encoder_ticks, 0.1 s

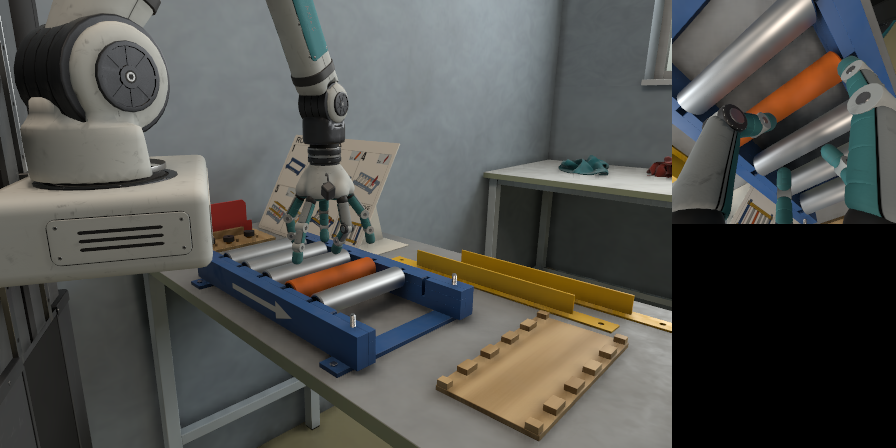R joints -40 25 128 0 28 -75, 369 265 113, 0 0 -100, -43 90 0, 72, tips 0 -27 146, 86 -28 146, 31 43 147, -31 43 147, -86 -28 146. Torso joints 732. Base. Camera 167 -577 378, 25 93 -26, 97 -26 -2
1588,2327,3500,2052,2364,1192,72,0,-27,146,86,-28,146,31,43,147,-31,43,147,-86,-28,146,732,0,0,2048

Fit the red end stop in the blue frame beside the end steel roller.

1513,2331,3463,2055,2398,1264,72,0,-27,146,86,-28,146,31,43,147,-31,43,147,-86,-28,146,732,0,0,2048
